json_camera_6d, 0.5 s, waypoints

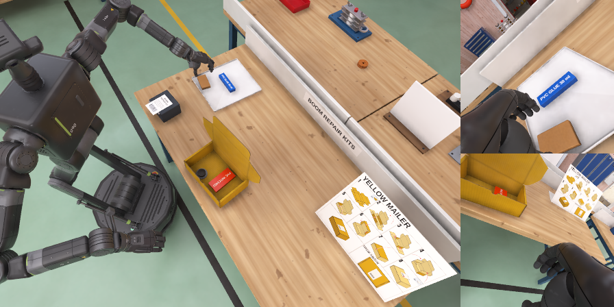R -300 328 1091, 0 43 90, 98 -17 9, 54, tips 15 13 124, 21 81 125, 4 82 126, -13 82 122, -27 84 109. L -141 -431 1538, -1 46 89, -89 39 -22, 68, tips 15 -5 125, 21 -89 126, 4 -89 125, -12 -89 122, -27 -91 108. Base. Camera 2060, 1 -46 -89
{"right": {"position": [-0.300, 0.328, 1.091], "rotation": [-0.193, -0.884, 0.426, 0.981, -0.173, 0.086], "gripper": 0.054, "thumb": [0.015, 0.013, 0.124], "index": [0.021, 0.081, 0.125], "middle": [0.004, 0.082, 0.126], "ring": [-0.013, 0.082, 0.122], "little": [-0.027, 0.084, 0.109]}, "left": {"position": [-0.141, -0.431, 1.538], "rotation": [0.448, 0.796, -0.406, -0.894, 0.392, -0.217], "gripper": 0.068, "thumb": [0.015, -0.005, 0.125], "index": [0.021, -0.089, 0.126], "middle": [0.004, -0.089, 0.125], "ring": [-0.012, -0.089, 0.122], "little": [-0.027, -0.091, 0.108]}, "base": [0.000, 0.000, 0.000]}

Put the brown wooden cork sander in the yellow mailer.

{"right": {"position": [-0.300, 0.328, 1.091], "rotation": [-0.193, -0.884, 0.426, 0.981, -0.173, 0.086], "gripper": 0.054, "thumb": [0.015, 0.013, 0.124], "index": [0.021, 0.081, 0.125], "middle": [0.004, 0.082, 0.125], "ring": [-0.013, 0.082, 0.122], "little": [-0.027, 0.085, 0.109]}, "left": {"position": [-0.141, -0.424, 1.562], "rotation": [0.368, 0.827, -0.424, -0.930, 0.321, -0.181], "gripper": 0.059, "thumb": [0.016, -0.016, 0.125], "index": [0.021, -0.084, 0.126], "middle": [0.004, -0.086, 0.125], "ring": [-0.012, -0.085, 0.122], "little": [-0.027, -0.087, 0.109]}, "base": [0.000, 0.000, 0.000]}
